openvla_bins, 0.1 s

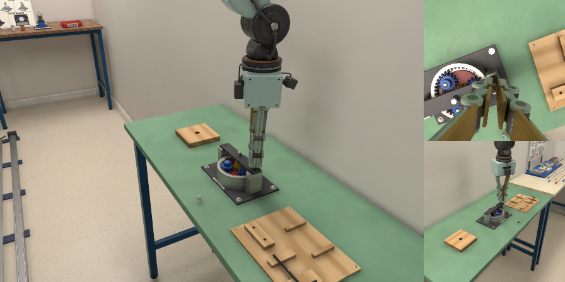R 114 43 896, 0 88 48, 0 48 -88, 8. Base. Camera 575, 0 -88 -47

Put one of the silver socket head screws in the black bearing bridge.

128 129 129 128 128 128 0 128 128 128
